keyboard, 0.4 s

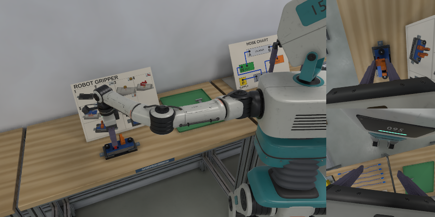R 528 547 1012, 0 100 0, -100 0 3, 128. L -273 789 856, 0 100 0, -36 0 93, 35. Base. Camera 868, -3 59 81, 100 5 0

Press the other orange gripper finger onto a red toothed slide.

L> f8 s1 x9
